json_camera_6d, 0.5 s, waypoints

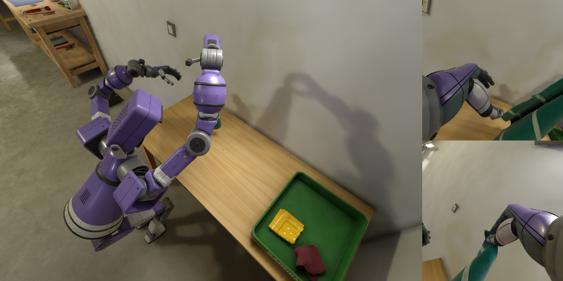R -10 -381 824, -1 -4 100, 4 -100 -3, 0, tips 16 39 125, 16 55 126, 4 50 126, -13 47 122. L -203 -347 1078, 80 59 10, -44 70 -56, 64, tips 15 -8 124, 21 -86 125, 4 -87 125, -13 -86 122. Base. Camera 1778, 3 -61 -79
{"right": {"position": [-0.010, -0.381, 0.824], "rotation": [-0.999, -0.041, -0.009, 0.041, -0.999, -0.035], "gripper": 0.000, "thumb": [0.016, 0.039, 0.125], "index": [0.016, 0.055, 0.126], "middle": [0.004, 0.050, 0.126], "ring": [-0.013, 0.047, 0.122]}, "left": {"position": [-0.203, -0.347, 1.078], "rotation": [0.405, -0.402, -0.821, -0.444, 0.699, -0.561], "gripper": 0.064, "thumb": [0.015, -0.008, 0.124], "index": [0.021, -0.086, 0.125], "middle": [0.004, -0.087, 0.125], "ring": [-0.013, -0.086, 0.122]}, "base": [0.000, 0.000, 0.000]}

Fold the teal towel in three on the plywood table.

{"right": {"position": [-0.010, -0.381, 0.824], "rotation": [-0.999, -0.041, -0.009, 0.041, -0.999, -0.035], "gripper": 0.000, "thumb": [0.018, 0.068, 0.112], "index": [0.019, 0.036, 0.119], "middle": [0.005, 0.039, 0.121], "ring": [-0.013, 0.046, 0.121]}, "left": {"position": [-0.203, -0.347, 1.078], "rotation": [0.406, -0.402, -0.821, -0.444, 0.698, -0.562], "gripper": 0.064, "thumb": [0.015, -0.007, 0.124], "index": [0.021, -0.086, 0.125], "middle": [0.004, -0.087, 0.125], "ring": [-0.013, -0.086, 0.122]}, "base": [-0.022, -0.085, 0.013]}
